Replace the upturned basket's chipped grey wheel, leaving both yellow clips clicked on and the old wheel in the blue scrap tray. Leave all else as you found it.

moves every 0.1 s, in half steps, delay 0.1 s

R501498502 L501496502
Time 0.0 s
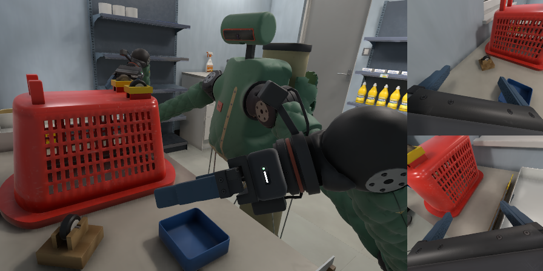C519 R413545511475559423405498530110e420609634 L496543321412542522537533587110e624604357

B497500500
B489500500
B478500500
B467500501
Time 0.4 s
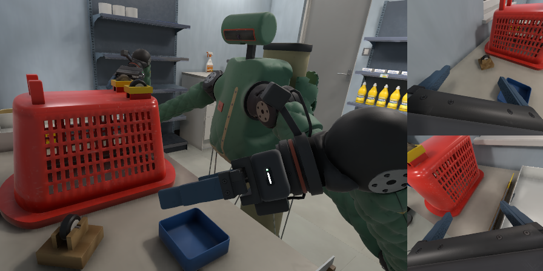C519 R415545512475559423405498530110e421609634 L498544322412542522537532587110e626604358

B456500501
B447500501
B441500501
B435500502
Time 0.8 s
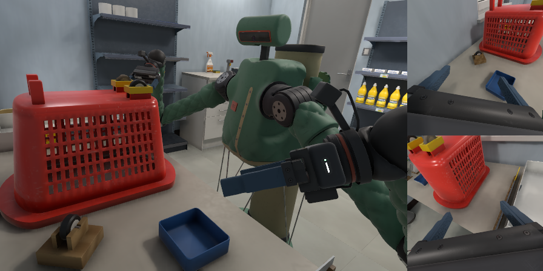C519 R434545520475559423404498529110e437608641 L517543330412542522537532587110e642604365

B432500502
B431500502
B433500501
B434500501
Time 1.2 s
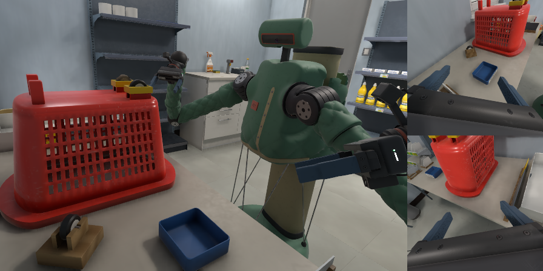C519 R460545530475559423404498529110e462609651 L544543340412542521536532587110e669604376

B440500501
B446500502
B454500501
B464500501
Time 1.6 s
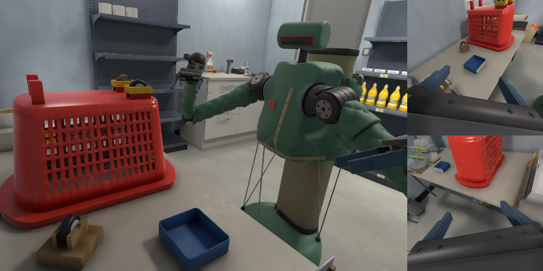C519 R482545539476559423404498529110e485609660 L567543350412542521536532588110e693604386

B476500501
B487500501
hold
hold
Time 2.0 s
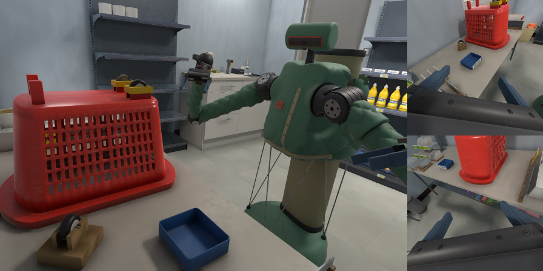C519 R490545542476559423404498529110e495609665 L575543353411542521536532588110e703604391

hold
hold
hold
hold
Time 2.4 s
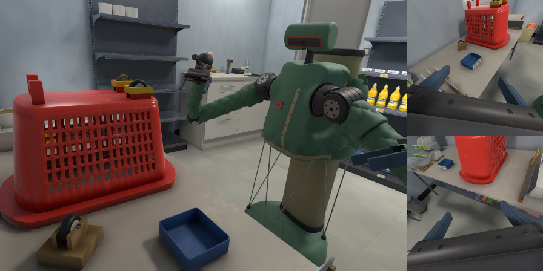C519 R490545542476559423404498528110e495609665 L575543353411542521536532588110e704604391

hold
hold
hold
hold
L499496504498502501500
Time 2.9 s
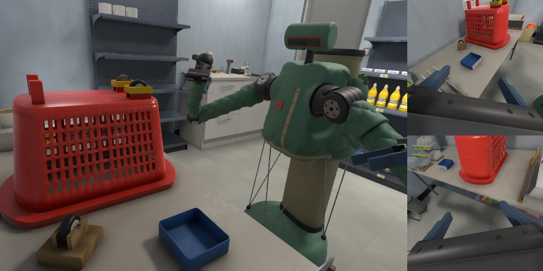C519 R490545542476559423404498528110e495609665 L575543353412542521536532588110e704604391

L496496505496502501500
L492496506493504502500
L489494507491504501500
L489494509491506501500e486498492
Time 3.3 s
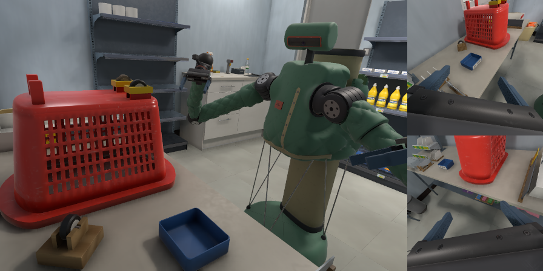C519 R490545542476559423404498528110e495609665 L574543353412542521537535586110e703604391

L486494510489508503500e483502493
L484494510488508505500e483502493
L482494511486508504500e484498491
L481494513484510504500e483494488
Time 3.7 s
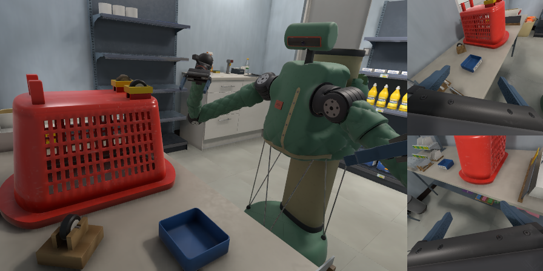C519 R490545542476559423404498529110e495609665 L571543355412541522540542581110e700604389

L477492514482510505500e481496488
L477490514481512507500e478496489
L474492515479512506500e478496489
L474490517477514506500e477494487
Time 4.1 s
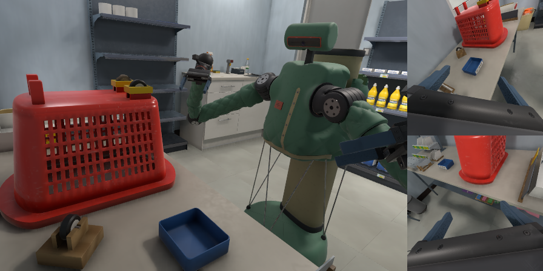C519 R490545542476559423404498529110e495609665 L566542357412541524545553572110e697604388

L471492520477514506500e475494486
L468490522475516507500e473494486
L468488522472516508500e471492485
L468488522472516508500e471492485
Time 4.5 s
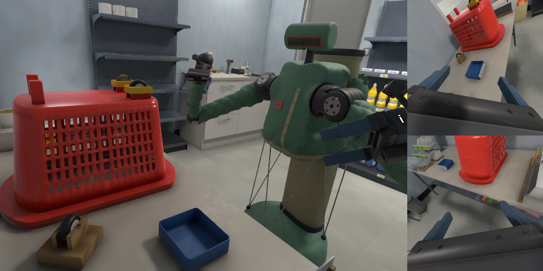C519 R490545542476559423404498529110e495608665 L560541361413542526549566557110e692603385

L466486523470518510500e472488483
L465486525470518510500e465490483
L463484526467520511500e465490483
L463484526465520510500e465486483
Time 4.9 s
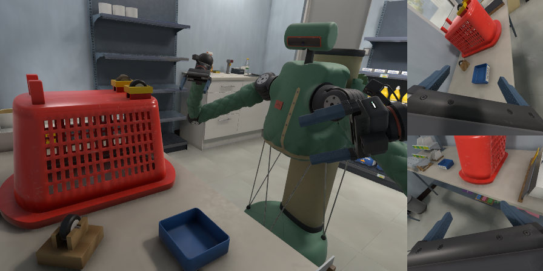C519 R490545542476559423404498529110e495609665 L553539365414542528550579535110e686602382

L464482529463520512500e468484482
L463482531465520512500e467486484
L463482531463522512500e465484483
L463480531461522511500e463480483
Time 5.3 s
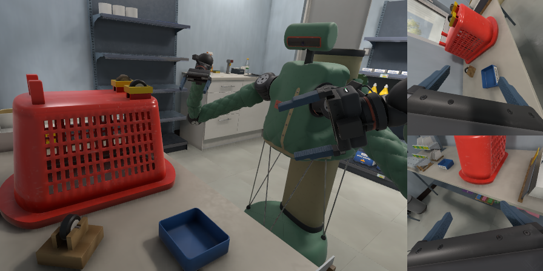C519 R490545542476559423404498529110e495609665 L544536370415543530546588506110e679599379

L463482533460522513500e465480483
L463480533459524512500e463482483
L465480533459524512500e463478483
L467480534458524514500e467474484
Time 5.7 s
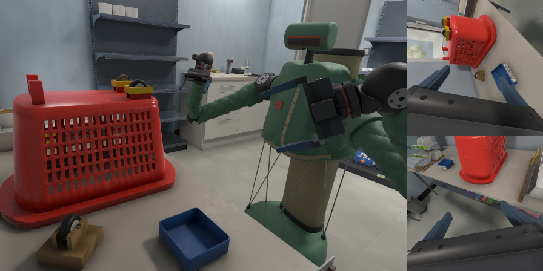C519 R490545542476559423404498529110e495608665 L536533376416544531537589472110e672595375

L466480536456524514500e469476484
L466478536455526516500e463476485
L469478534455526516500e460474486
L469478534454526515500e465472485
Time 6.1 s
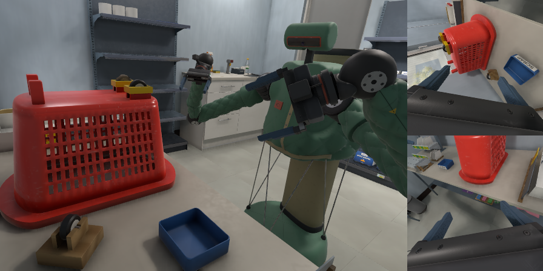C519 R490545542476559423404498529110e495608665 L528530383417546532520578440110e666589372

L471478535452526515500e467468486
L472478536452526515500e469468486
L473478534454526515500e468470488
L474480532452526515500e468470488
